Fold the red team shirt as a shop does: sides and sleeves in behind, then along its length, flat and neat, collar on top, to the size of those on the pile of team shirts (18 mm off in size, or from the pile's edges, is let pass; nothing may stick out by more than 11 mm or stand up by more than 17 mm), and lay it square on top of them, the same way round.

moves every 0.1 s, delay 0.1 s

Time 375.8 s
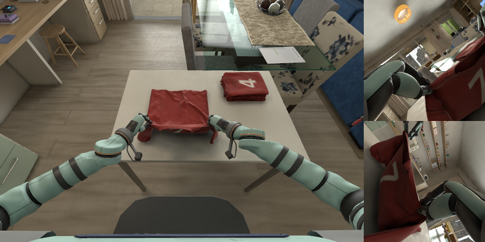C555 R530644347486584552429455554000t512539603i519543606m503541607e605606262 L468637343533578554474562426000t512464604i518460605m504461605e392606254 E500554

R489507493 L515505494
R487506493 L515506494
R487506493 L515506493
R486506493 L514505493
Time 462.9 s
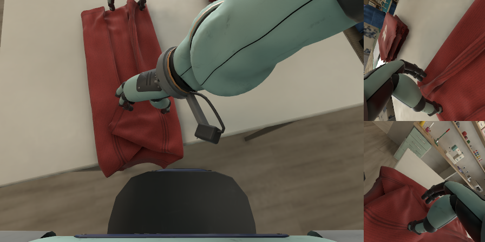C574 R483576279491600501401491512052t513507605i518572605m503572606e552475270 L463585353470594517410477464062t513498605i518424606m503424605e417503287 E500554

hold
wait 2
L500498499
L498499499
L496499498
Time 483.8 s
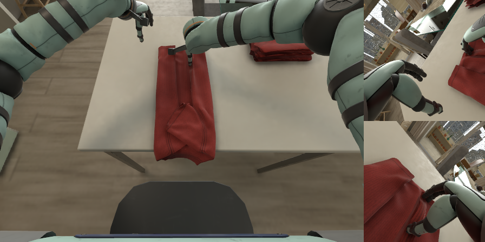C566 R507621375500600505496495600061t513503604i518576605m503577606e559540308 L469596378500600509470508405062t513498605i518423606m504424605e411561298 E500554

hold
hold
Rt500499500
R501500499
hold
hold
Rt501499500
R501501499
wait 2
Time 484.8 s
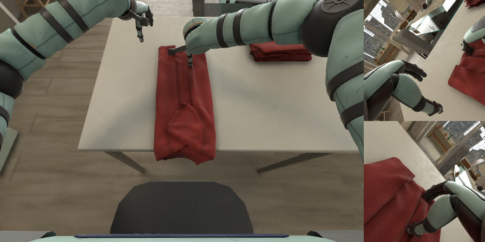C566 R507621375500600505496495600061t513502604i518576605m503577606e559541308 L469596378500600509470508405062t513498605i518423606m504424605e411561298 E500554

R501498498 L502499500t500498500i500502500m500503500
R501495498 L503500501499500499500t500492500i500507500m500508500
R501490499 L504500503499499499500t500489500i500511500m500512500
R501485500 L505500504499498498500t500489500i500511500m500512500
R501484500 L507502506498497497500t500490500i500510500m500505500
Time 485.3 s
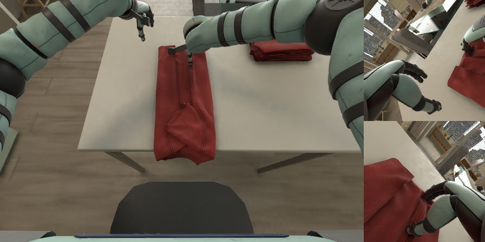C566 R507619375500600505496495600062t513502604i518576605m503577606e560538308 L470596379501600507471508405046t513491605i518431606m504432605e413561299 E500554

R502486500500499501500 L509505507498497497500t500497500i500505500m500505500
R504489503499498503500 L508507508498497497500t500497500i500504500
R507492507498498504500 L508509507498497496500t500500499m500501500
R510494510498497505500 L508510507498496496500t501490498i500508498m500503499
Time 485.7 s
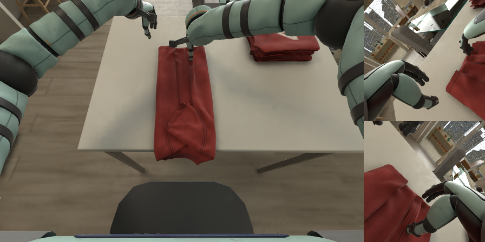C566 R508614376497600504494496600062t513502604i518576605m503577606e563537308 L474599383506600504476505403033t513485605i518439606m504439605e419563301 E500554

R511495511498497506500 L507511506497496496500t500498500i500500499m500501500
R512496512498497506500 L508511505497497496500t500493499i500504499m500503499
R513496514499497505500 L507512505498497497500t499502501i500496501m500499500
R512497513499497505500 L506513504498496497500m500499500
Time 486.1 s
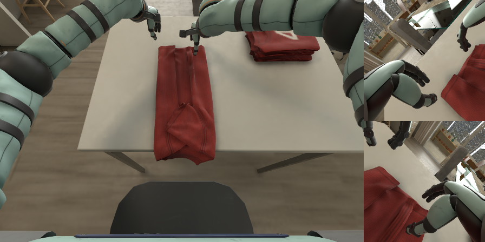C566 R512612381490599501490498600062t513502604i518576605m503577606e566539307 L477604385512599500480502402026t513480604i518442604m504440605e424564302 E500554

R510498511498497505500 L505513503498496496500
R507501509499498504500 L505513502499497497500t500502500
R504504507500499502500 L504514501
R503508504 L504513500
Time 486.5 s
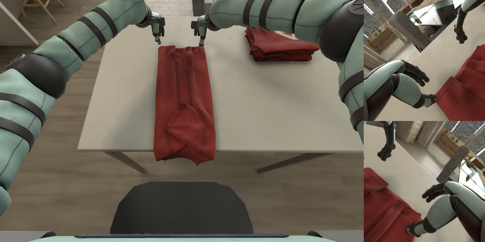C566 R516612387483599498486500599062t513502604i518576605m503577606e568544307 L479611388517599498486500401029t512481605i518440605m504439605e429566302 E500554

R502510502500500500500 L503511500500500500500
R501509500 L502508499
R501506499 L501504498
L500501498
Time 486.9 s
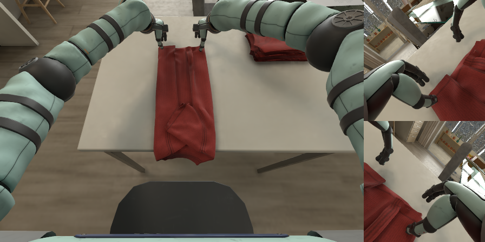C566 R517617389483599498486500599062t513502604i518576605m503577606e565550307 L481617388517599497486500401030t512482604i518439605m504439605e432568302 E500554

L500499498
hold
R500498498
hold
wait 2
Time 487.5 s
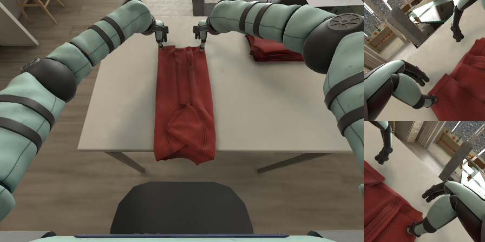C566 R517618389483599498486500599062t513502604i518576605m503577606e565550307 L481617388517599497486500401030t512482604i518439605m504439605e432569302 E500554

hold
R499497497 L499498497
hold
R500498497
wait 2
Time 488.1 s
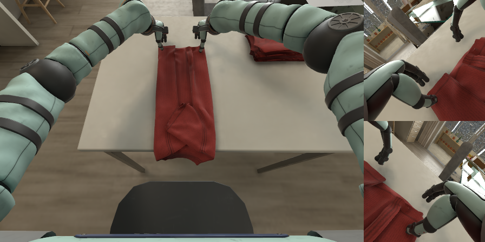C566 R517618389483599498486500599062t513502604i518576605m503577606e565550307 L481618388517599497486500401030t512482604i518439605m504439605e432569302 E500554

Rt500506500i500494500m500495500
R500498497t500512500i500488500m500489500 L500499498
Rt499512500i500488500m500488500 L500500498
R500498497t499511500i500490500m500488500 L499501498
R500498497500499500500t500503500m500494500
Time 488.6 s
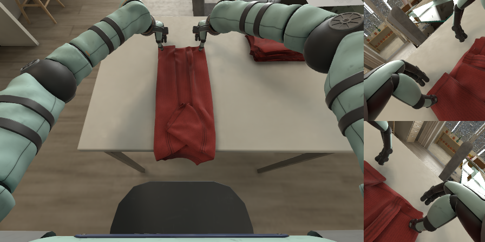C566 R517618389483598498486500599038t513513605i518564605m503565606e565550307 L481618388517599497486500401030t512482604i518439605m504439605e432569302 E500554

R501498497t500503500m500496500 L500500498500499499500
R501499497t500503500 L500501498
R500500497t501508499i500494499m500496499 L500501498
R500502497t500501500i500499500m500499500 L500500498
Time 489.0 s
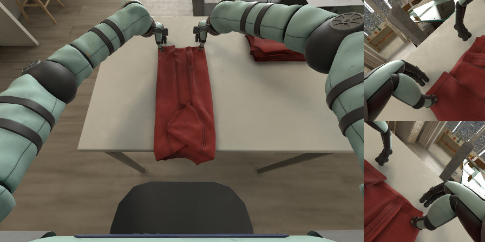C566 R517618389483598498485500599032t513516605i518561605m503561606e566550307 L480619388518598497487500401030t512482604i518439605m504439605e432570302 E500554

R501503498t500501500i500501500
R501502498t500498500m500501500
hold
hold
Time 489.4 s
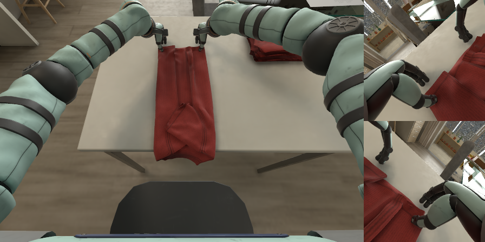C566 R517620389483598497485500599029t513518604i518561605m503560605e565551307 L481620388518598497487500401030t512482604i518439605m504439605e432570302 E500554

hold
L500499498
R500500498 L500500498
R500501498 L500501498
R500501497 L499501498
R500501497 L499501498
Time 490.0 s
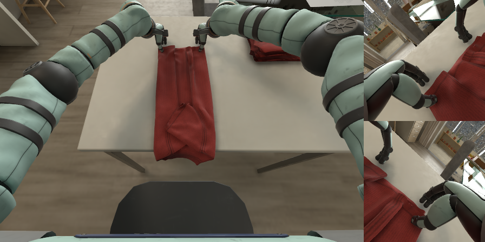C566 R517621389483598497485500599030t513518604i518561605m503560605e565552307 L481620388518598497487500401030t513482604i518439605m504439605e433570301 E500554

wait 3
R500499498t499500501 L500499498
hold
R500499498 L500500498
R500500498t499501500
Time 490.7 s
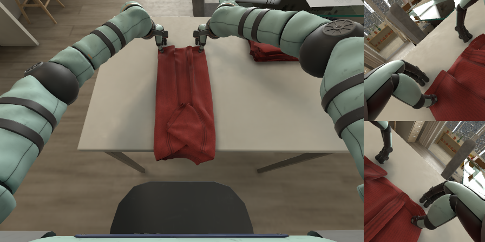C566 R517621389483598497485500599030t513518605i518561605m503560605e565552307 L480621388518598497487500401030t513482604i518439605m504439605e433570302 E500554

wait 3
Lt499501501
hold
hold
R500499497t500506500i500495500m500495500 Lt500495500i500505500m500504500
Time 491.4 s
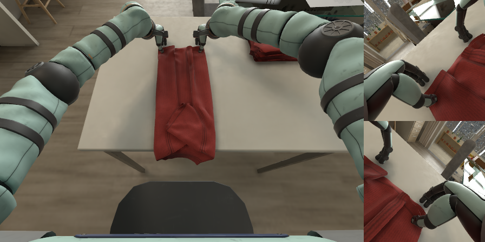C566 R517621389483598497485500599029t513518605i518561605m503560605e565553307 L480621388518598497487500401029t513481605i518439605m504439605e433570302 E500554

R500499496 L500500497t500494500
R500500496t500506500m500495500 L500500496i500505500m500505500
R501500496t500506500i500495500m500495500 L499500496t500495500i500505500m500505500
R501499496t500506500i500495500m500495500 L500500496t500494500i500505500m500504500
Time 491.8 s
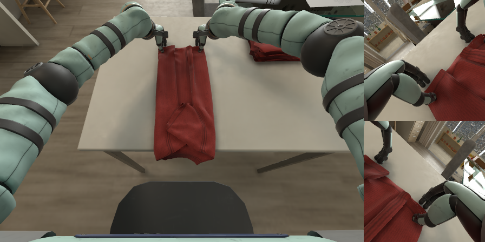C566 R517621388483599497485500599021t513523605i518556605m503556605e565552307 L480621388518598497487500401021t513477605i518444605m504443605e432571302 E500554

R501500496t500506500i500495500m500495500 L500500496i500505500m500505500
R501500496t500506500i500495500m500495500 L500500496t500494500i500506500m500505500
R500499496t499507499i500495500m500495500 L500500496t500494499i500506500m500505500
R500499496t499507499i500495500m500495500 L499501496t500494500i500506500m500505500
